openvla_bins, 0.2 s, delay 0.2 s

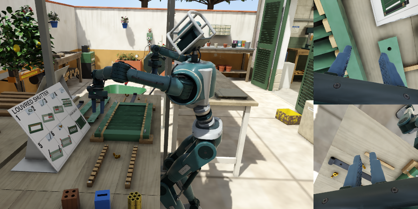R -18 -228 1765, -3 94 34, 69 26 -68, 16. L -342 38 1296, -3 99 10, -86 -8 51, 52. Base. Camera 569, 3 -94 -34

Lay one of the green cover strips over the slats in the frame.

128 128 128 128 128 128 36 114 129 138 145 93 117 135 128 128 128
